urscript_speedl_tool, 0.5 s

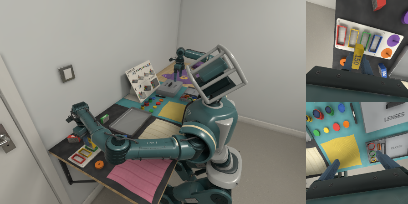R 216 478 1196, 0 100 0, 47 0 88, 110. L -330 618 605, 1 100 0, 45 -1 89, 23. Base. Camera 716, 1 51 86, 100 -2 0

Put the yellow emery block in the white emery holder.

speedl(in_tool([0.000, 0.000, 0.000, 0.00, 0.00, 0.00]), a=5) # right
rq_move(0) # right
speedl(in_tool([0.046, -0.041, 0.060, 0.01, -0.01, 0.03]), a=5) # left
rq_move(255) # left
set_base([0.000, 0.000, 0.000])
